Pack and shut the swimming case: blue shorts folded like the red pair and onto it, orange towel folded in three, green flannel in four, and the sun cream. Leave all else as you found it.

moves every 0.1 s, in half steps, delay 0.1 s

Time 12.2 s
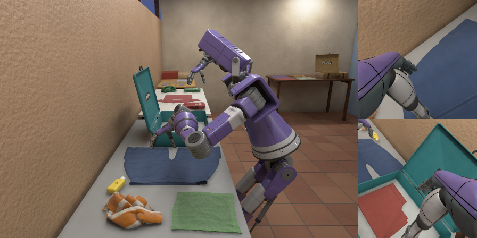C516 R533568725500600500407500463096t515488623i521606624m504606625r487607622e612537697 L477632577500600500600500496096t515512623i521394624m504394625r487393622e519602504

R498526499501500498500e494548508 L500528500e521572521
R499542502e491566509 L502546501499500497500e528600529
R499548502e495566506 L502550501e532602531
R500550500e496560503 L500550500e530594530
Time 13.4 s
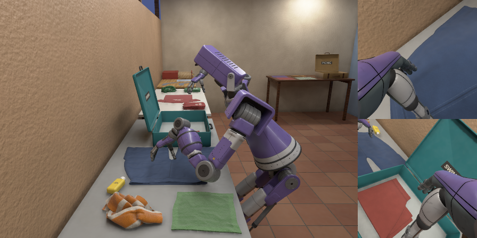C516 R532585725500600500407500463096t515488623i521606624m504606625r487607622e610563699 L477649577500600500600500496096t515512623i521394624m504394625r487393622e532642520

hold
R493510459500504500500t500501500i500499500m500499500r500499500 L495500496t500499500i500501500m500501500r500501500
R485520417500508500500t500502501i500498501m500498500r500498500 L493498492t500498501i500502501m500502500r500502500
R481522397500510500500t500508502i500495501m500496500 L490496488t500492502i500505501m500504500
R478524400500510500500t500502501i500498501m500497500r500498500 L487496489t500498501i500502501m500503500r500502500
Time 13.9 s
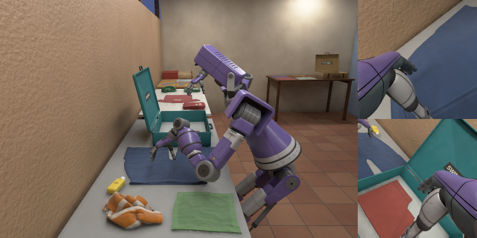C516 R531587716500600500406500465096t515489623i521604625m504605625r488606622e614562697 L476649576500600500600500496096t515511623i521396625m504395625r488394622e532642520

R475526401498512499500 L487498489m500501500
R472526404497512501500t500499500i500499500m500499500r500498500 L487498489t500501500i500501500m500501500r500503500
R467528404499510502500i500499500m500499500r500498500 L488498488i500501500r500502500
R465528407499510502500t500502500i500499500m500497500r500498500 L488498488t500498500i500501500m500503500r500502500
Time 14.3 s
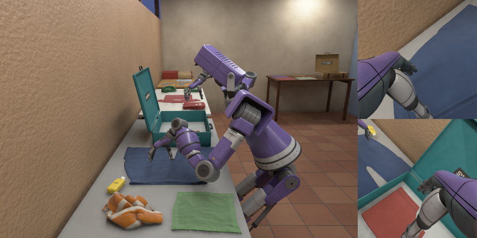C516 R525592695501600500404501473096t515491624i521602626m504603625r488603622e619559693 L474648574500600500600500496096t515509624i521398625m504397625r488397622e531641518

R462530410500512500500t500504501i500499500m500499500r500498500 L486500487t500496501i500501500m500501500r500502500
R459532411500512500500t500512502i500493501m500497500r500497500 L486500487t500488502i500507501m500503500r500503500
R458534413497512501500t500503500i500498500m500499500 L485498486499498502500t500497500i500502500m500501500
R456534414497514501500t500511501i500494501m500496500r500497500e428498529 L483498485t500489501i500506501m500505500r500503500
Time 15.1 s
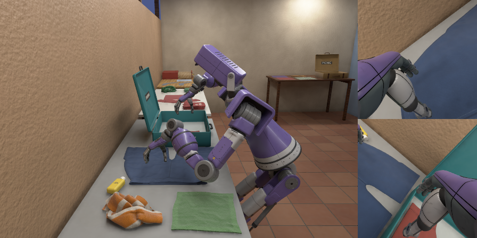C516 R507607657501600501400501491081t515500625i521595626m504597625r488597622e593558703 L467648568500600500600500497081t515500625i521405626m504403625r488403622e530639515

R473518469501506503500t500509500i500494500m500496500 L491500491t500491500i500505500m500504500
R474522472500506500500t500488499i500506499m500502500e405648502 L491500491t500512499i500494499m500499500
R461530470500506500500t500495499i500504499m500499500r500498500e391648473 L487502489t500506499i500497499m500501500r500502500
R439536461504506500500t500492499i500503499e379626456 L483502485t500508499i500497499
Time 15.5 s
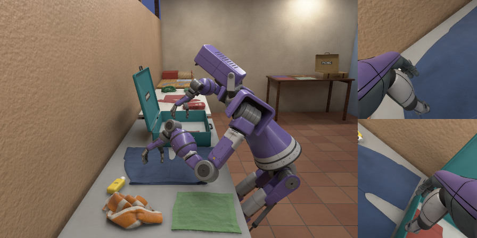C516 R501612650500600500400500497068t515508626i521590626m504593625r488596622e573583706 L465648566500600500600500497068t515492626i521410626m504407625r488404622e529638514

R422544459504508500500t500499500r500497500 L481502480t500501500m500501500r500503500
R412548466504508500500t500513500i500492501m500495500 L481504480t501487500i500507501m500505500
R410548476504506500500t500501500i500499500m500499500r500497500 L480502481t500497499i500503500m500503500r500503500
R409546482506506501500t500511500i500492500m500496500 L482504482t500490500i500508500m500504500
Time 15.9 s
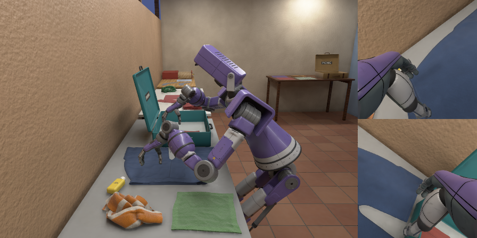C516 R485620642501600502400501503072t515505625i521591626m504592625r488593622e550604696 L461648562500600500600500497073t515496625i521408626m504408625r488407621e529637512

R406548487506508501500t500496499i500500499m500498500r500498500 L482504482t500504499i500499499m500501500r500502500
R405548493504508500500t500503500i500499500r500498500 L480504481t500503500i500499500m500501500r500503500
R407546499504506502500t501513499i500493500m500494500r500496500 L480504481t500503500i501500500m500502500r500504500
R408548501504508502500t500499500i500499500m500498500 L480506481i500502500
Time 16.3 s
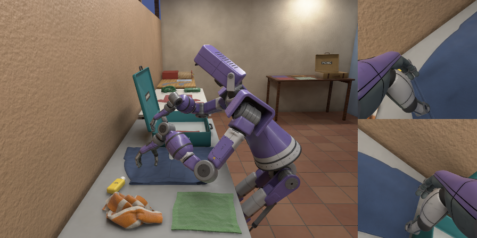C516 R468629639502600505400501508064t515509625i521587625m504589625r488590622e537612684 L457649559500600500600500497065t515492625i521412625m504411625r488409621e528636510

R414548502504508502500t500497500i500499500m500499500 L480508481t500498500i500501500m500501500r500502500
R424546505504506502500t499492500i500503500 L481508484t500487499i499506500m500503499
R432542507 L483506485t500499500i500502500m500501500
R438540508 L485508486i500501500
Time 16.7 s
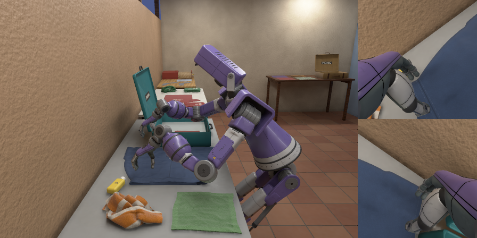C516 R449639639503600508401502514060t515510625i521585625m504586625r488587622e529615675 L453650554500600500600500497065t515493625i521413625m504413625r488413621e528635508

R441538507 L484512488i500498500
R441538507e476494472 L484514488
R442538509 L482514487
R440538513 L483518485
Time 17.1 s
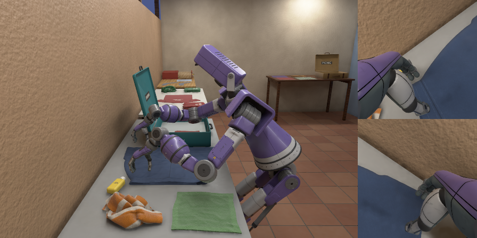C516 R435648640502600508401501514063t515508625i521586626m504586625r488587622e523615668 L449653551500600500600500497062t515492625i521415625m504414625r488413621e528635508

R443540516 L482520487
R445540522 L484524488
R458532522 L487518491
R480514514501500503500 L494510495
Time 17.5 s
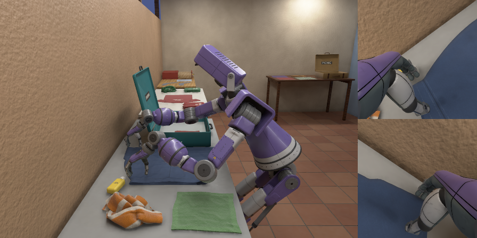C516 R424656642503600508401501514063t515508625i521586626m504586625r488587622e517613659 L446656549500600500600500497063t515492625i521415625m504414625r488413621e528635507

hold
hold
hold
hold
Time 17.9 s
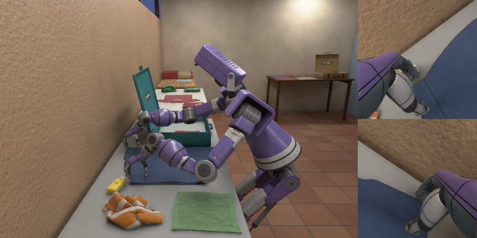C516 R420658644502600508401501514063t515508625i521586626m504586625r488587622e516612657 L444658548500600500600500497063t515492625i521415625m504414625r488413621e528635507

hold
R499500502
hold
R499500502
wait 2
R500506500 L502506501
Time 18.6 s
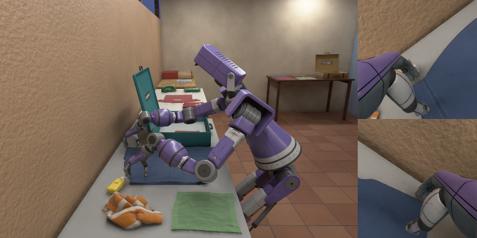C516 R420659645502600508401500514063t515508625i521586626m504586625r488587622e516612657 L444658548499600500600501497063t515492625i521415625m504414625r488413621e528635507

R502514501 L502514501
R503518499 L502518501
R501518498 L502518501
R501518498 L502518501
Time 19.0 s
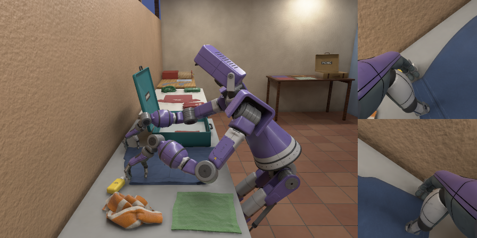C516 R420660645502600508401500514063t515508625i521586626m504586625r488587622e516613657 L445660548500600500600500497063t515492625i521415625m504414625r488413621e529636507

R502518501 L502518501
R502518501 L502518501
R500516500 L502516501498500499500
R500510500 L500510500
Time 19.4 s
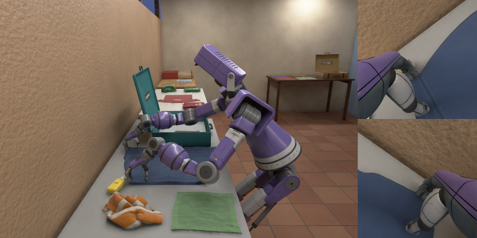C516 R420665645502600509401500514063t515508625i521586626m504586625r488587622e517614656 L445664548499600500600500497063t515492625i521415625m504414625r488413621e530637507

R500504500
Rt501500500
hold
Rt501501500i500498500m500497500r500497500 Lt500498500i500502500m500503500r500503500
Rt501507500i500496500m500498500r500494500 Lt500493500i500504500m500502500r500507500
Rt502524497i500486499m500493499 L500504500t501478497i500513499m500506499
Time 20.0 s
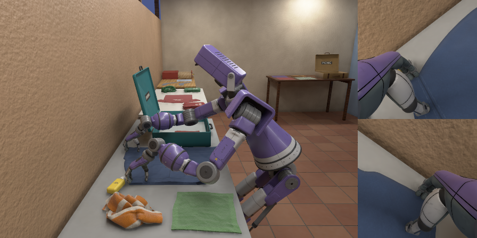C516 R420666645501600508401500514062t514508625i521585625m504585625r488585622e517615656 L445665548500600499600500497061t515492625i521415625m504415625r488415621e530637508

Rt503540491i500478497m500489498r500496500 Lt502463492i500520497m500511498r500505500
Rt503538489i500477496m500486498r500494500 Lt502465490i500521496m500513498r500505500
R500504500t502520494m500487499r500489500 Lt501481495i500514498m500512499r500510500
Rt500500501i500494499m500491499r500487500 Lt500500501i500506500r500512500
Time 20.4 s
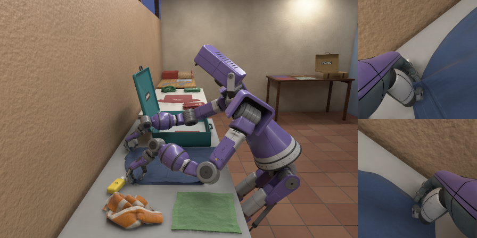C516 R420666645502600508401500514006t517547616i521562623m504572623r488578622e517615656 L445666548500600499600500497011t517457618i521436623m504427623r488422622e530637508

R500502500t499494503i500499500m500496500r500491500 Lt499506504i500501501m500503501r500508500
Rt498485505i500506501m500503501r499500500 Lt499514504i500494501m500497501r500499500
Rt498476506i500514503m500510502r500508500 Lt499521505i500488502m500492502r500492500
Rt499476505i500516503m500511502r500510500 Lt499521503i500486501m500491501r500491500
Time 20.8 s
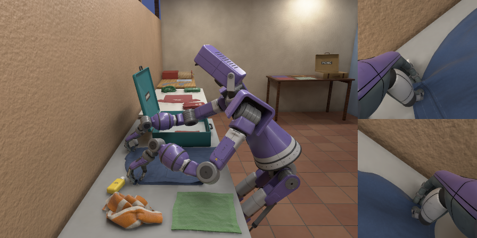C516 R420666645501600508401500514014t516537621i521563623m504568624r487569622e517615656 L445666548500600499600500497019t516466622i521435624m504430624r488430622e530637508

Rt499479502i500514502m500508501 Lt499517502i500488501m500493501
Rt500484501i500510501 Lt499513501i500492501m500496501
Rt500486500i500509500m500501500 Li500495500
Lt500507500i500501500m499498500
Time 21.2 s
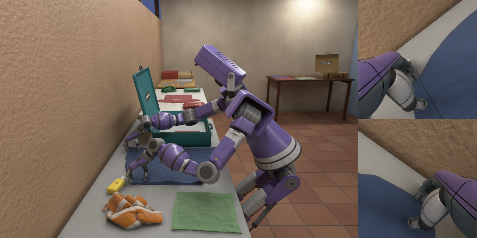C516 R420666644501600508401500514046t515516624i521575625m504578625r488578622e517615656 L445665548500600499600500497048t515484625i521421626m504422626r488422622e530637508

Rt500502500i501500500r500495500 Lt500499500i500502500m500500499r500503500
Rt501516499i500492500m500497500r500494500 Lt501484498i500507500m500504499r500504500
Rt503533493i500481497m500492498 Lt503467492i500515497m500510498
Rt505544485i499475494m500488497 Lt505456483i499523494m500513497
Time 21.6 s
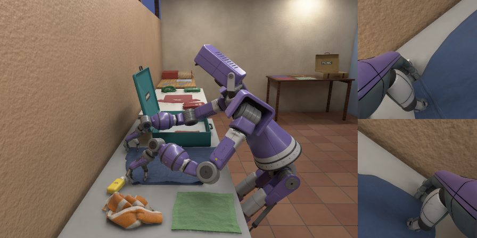C516 R420666645502600508401500514039t515521624i521574625m504576625r488573622e517615656 L445665548500600499600500497039t515478624i521425625m504424625r488425622e530637508

Rt504536484i499478493m500487497r500495500 Lt504465484i499522494m500514497r500505500
Rt501516494i500487497r500493500 Lt501485494i500512497r500508500
Rt500504500i500490498m500496500r500492500 Lt500497501i500508499m500505500r500508500
Rt500501501i500492498r500496500 Lt500499501m500502500
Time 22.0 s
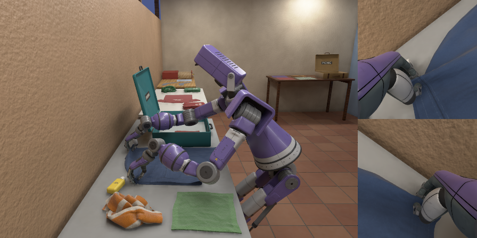C516 R420666644501600508401500514000t517548617i521562624m504564622r488567622e517615656 L445666548500600499600500497001t518451616i521436623m504436623r488432622e530637508

Rt499492503i500498499m500501501r500501500 Lt499509505i500503500m500500501r499500500
Rt498482506i500504501m500504502r500504500 Lt498519507i500498501m500497502r500497500
Rt498479506i500507501m500505502r500504500 Lt498521506i500495501m500496501r500496500
Rt498482505i500508502 Lt498518503m500496501
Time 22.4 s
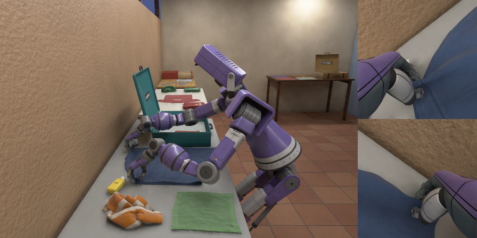C516 R420666645501600508401500514013t516536622i521562624m504566624r488567622e517615656 L445666548500600499600500497014t516464623i521435625m504434625r488433622e530637508

Rt499486503i500507502 Lt499514502i500495501m500498500
Rt500489502i500504501 Lt499510501
R502506501t500491501 Lt499507501
Rt501502500i500498500r500496500 Lt500499500i500501500r500504500
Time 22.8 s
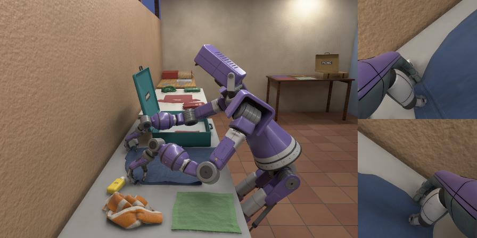C516 R420665645501600508401500514031t514523625i521570626m504569625r488569622e517615656 L445665548500600499600500497032t515478625i521430626m504431625r488431622e530637508

Rt502514497i500492498m500498499r500494500 Lt502482496i500509498m500504499r500506500
Rt503526493i500485496m500494498 Lt503467489i500517495m501508497
Rt504535487i499481494m500491497 Lt505458480i499523491m501512495
Rt505534483i499481493m500490497 Lt504468483i499519492m500511496r500502500
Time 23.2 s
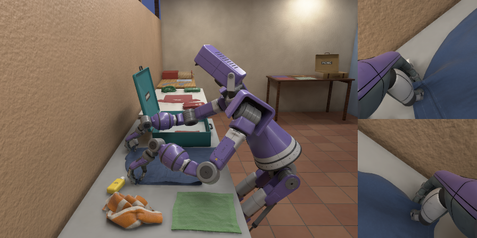C516 R421666645502600508401501514008t516540621i521560623m504565624r488563622e517615656 L445666548500600499600500497004t516457619i521440623m504437623r488436622e530637508

Ri499483493m500491497r500498500 Lt504476487i499518493r500502500
Rt504526485i499480492m500492498r500497500 Lt504475487i500520493m500508498r500503500
Rt504526485i499478491m501492497r500497500 Lt504474485i500521491m501509497r500503500
Rt504527484i500477490m501491497r500497500 Lt504473484i500523491m501511497r500504500
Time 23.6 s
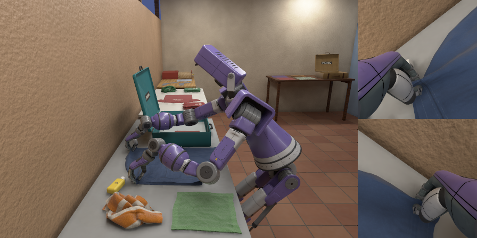C516 R420666644501600508401500514000t516546619i518561624m504560623r488561622e517615656 L445666548500600499600500497001t517454619i521439624m504439623r488439622e531637508

Ri503476490r500497500 Li499524490
Rt504527483m501490496 Lt503472483m500511496r500503500
Rt502527483i495475489r500498500 Lt502471483m500511495r500503500
Rt503527483i498474489m500491496r500498500 Li497525489
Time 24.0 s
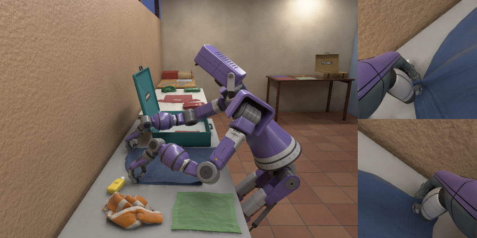C516 R420666645501600508401500514000t517548619i521562625m504558623r488558622e517615656 L445665548500600499600500497000t516454619i521439625m504442624r488443622e530637508

Li499526489
Rt503528483 Lt505471482m501512495r500501500
Ri497473488m501490496r500499500 Li497527488r500501500
hold
Rt503529482r500498500 Lr500501500
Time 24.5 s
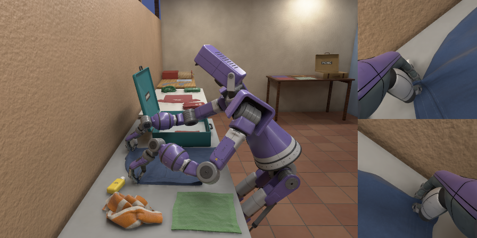C516 R420666645501600508401500514000t518548620i523561625m504557623r488556622e517615656 L445665548500600499600500497000t515453620i521439625m503442624r488445622e530637508

Ri496472488m501490496 Li499528488
Lm502512495r500501500
Rt502530481i496472487 Lt505470481
Ri497471487m500489495r500499500 Lt505469481i498528487r500501500
Lm500513494
R502502501t503531480m501489495 L500502500r500501500
R502490501500500500500i498471486r500499500 L501496498500500500500t505468480
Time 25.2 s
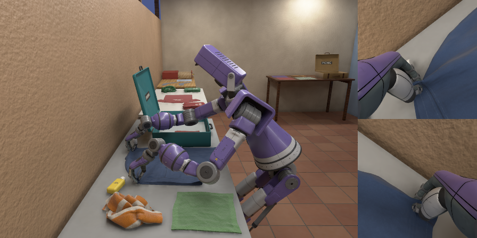C516 R420665644501600508401500514000t518547620i522561626m503556624r488553622e517615656 L445665548499600499600500497000t516454620i522439626m504443625r488447622e530637508

R502478501501500503500 L501490498501500503500
R502470501m501489495 L501484498
R504468500501500503500 L503482499499500502500
R504468500 L503482499498500504500
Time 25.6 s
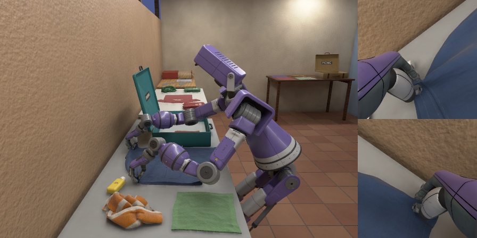C516 R421662645500600509401499514000t517547621i521561626m504556624r488553622e517614658 L445663548498600500600502497000t516454621i521439626m503443625r488447622e531637507

R504468500501498503500t504532480 L503480499500500504500
R504466500500498504500i498470486 L503480499
R507464499 L503480499501500503500
R511458501500500504500t504532479r500499500e507488521 L505478498500500504500e499494488
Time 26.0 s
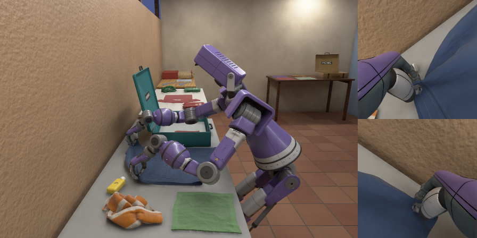C516 R422655644497600509401496513000t518548621i521561626m504556624r488552622e518614661 L446659548496600500600504496000t516454621i521439626m503443625r488447622e531637506

R514454498m500489494 L510476498500500504500
R518454500500500504500 L512474499500500504500
R521454499500500504500 L512474499500500504500
R526452502502498505500t503532479 L512474499500500504500
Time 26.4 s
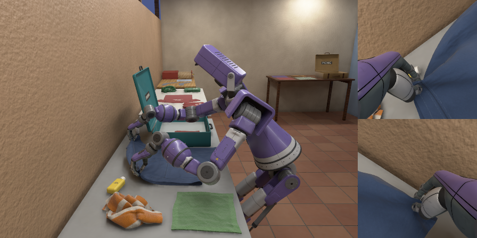C516 R425645644494599509401493513000t518548621i523562627m503554624r488552622e520612665 L448654548493600500600507496000t516454621i521439626m503443625r488447622e531636504

R530450499500498504500 L514474498500500504500
R532450498500500504500i497469485 L519472498499500506500
R537450498500500504500 L521472499499500506500
R541452498502498505500 L521474497502500505500
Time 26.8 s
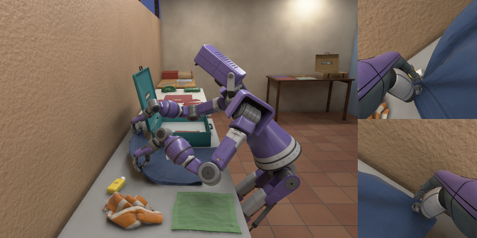C516 R431635644490599510401489512000t518548621i522562627m503554624r488552622e523611671 L451648548489599500599511496000t516454621i521439626m503443625r488447622e532636502

R543454499502498505500 L523474498502500505500
R546458498500500504500e519488529 L525476499500500504500
R547460499500500504500 L525478499500500504500
R547462499500498504500 L526480497499498506500
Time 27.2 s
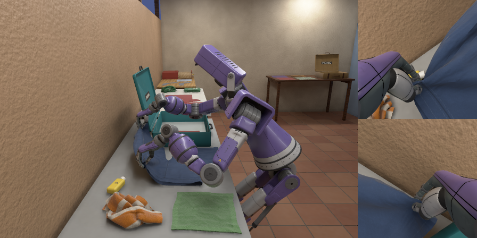C516 R440625643486598510402484511000t518548621i521562627m503554623r488552622e528609677 L455643547484599500599516496000t516454621i521439626m503443625r488447622e534636500

R550464498500498504500 L528480498499498506500
R553468497500500504500 L528482498500500504500
R555468498500500504500 L530484499500500504500
R555472498500500504500 L530486499500500504500
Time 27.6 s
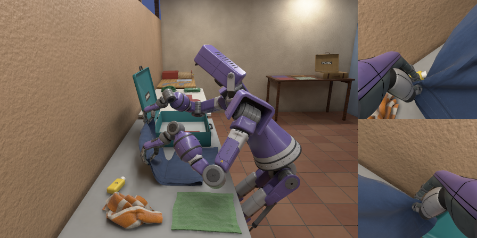C516 R451617643481598511403480511000t518548621i521562627m503554623r488552622e532608683 L461638547480598500598520497000t516454621i521439626m503443625r488447622e537637498

R556476499500500504500 L530486497500500504500
R555480498501498503500 L528488498500500504500
R553482497501498503500 L528490498500500504500
R553486497501500503500e524488523 L528492498500500504500
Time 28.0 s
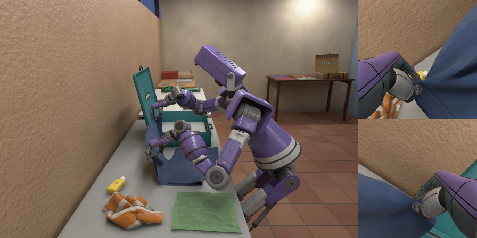C516 R462612642477597511403476510000t518548621i521562627m503554623r488552622e538607687 L467635547476597500597524497000t516454621i521439626m503443625r488447622e540638496

R546488498500500504500 L525494499500500504500
R527492500 L514496498
hold
hold
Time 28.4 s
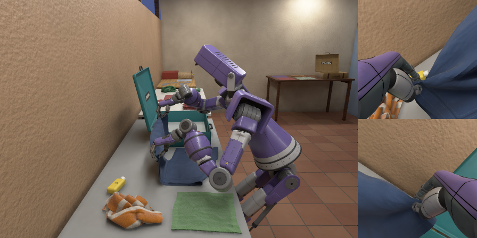C516 R471609642474596511404473509000t518548621i521562627m503554623r488552622e542605691 L472634546473596501596527497000t516454621i521439626m503443625r488447622e543638494

hold
R500500500
hold
hold
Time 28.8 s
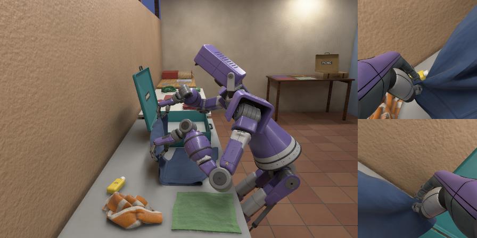C516 R471609642475596511404474509000t518548621i521562627m503554623r488552622e542605691 L472634546474596501596526497000t516454621i521439626m503443625r488447622e543638494

hold
hold
hold
hold
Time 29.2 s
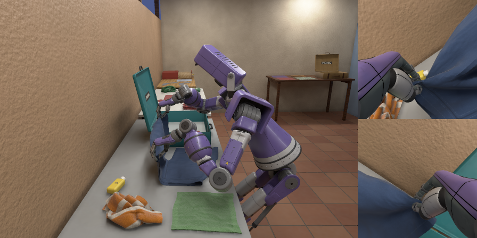C516 R471609642475596511404474509000t518548621i521562627m503554623r488552622e542605691 L472634546474596501596526497000t516454621i521439626m503443625r488447622e543638494

hold
hold
hold
hold
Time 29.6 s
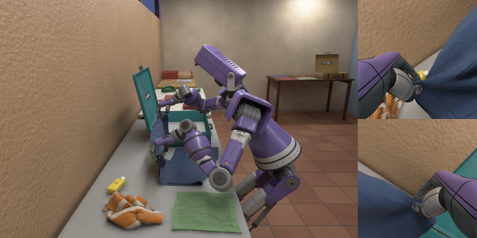C516 R471609642475596511404474509000t518548621i521562627m503554623r488552622e542605691 L472634546474596501596526497000t516454621i521439626m503443625r488447622e543638494

hold
hold
hold
hold
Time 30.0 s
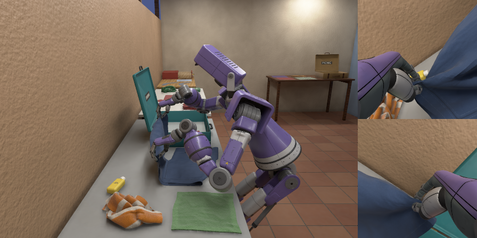C516 R471609642475596511404474509000t518548621i521562627m503554623r488552622e542605691 L472634546474596501596526497000t516454621i521439626m503443625r488447622e543638494

B499500500
R497500501 L497500501
R496498500 L496500500 B498500500
R491500500 L491500500 B496500500
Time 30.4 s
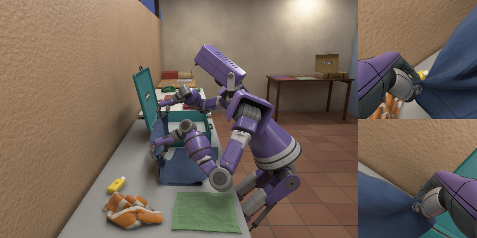C516 R471609642475596511404474509000t518548621i521562627m503554623r488552622e542605691 L472634546474596501596526497000t516454621i521439626m503443625r488447622e543638495

R490500502 L489498499 B495500500
R490498502 L490498502 B494500500
R488498501 L487500500 B494500501
R485500499 L485500499 B493500501
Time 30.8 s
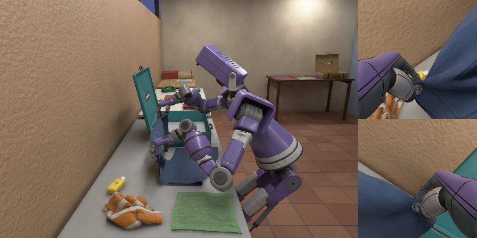C516 R471609642475596511404474510000t518548621i521562627m503554623r488552622e543605690 L472634546474596501596526496000t516454621i521439626m503443625r488447622e544638495

R482500500 L484498501 B492500500
R482500500 L481500502 B491500500
R481498502 L479500501e487492498 B490500500
R479498501 L478498500 B489500501
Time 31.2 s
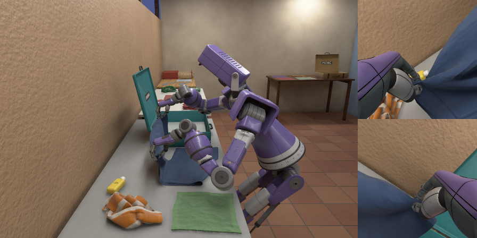C516 R471609642475596511404474509000t518548621i521562627m503554623r488552622e545605689 L472634546474597500596526497000t516454621i521439626m503443625r488447622e545638496

R477500502 L478500500 B488500501
R475500501 L477500502 B487500500
R474500503 L474500503 B487500500
R474498503 L472500502 B486500501
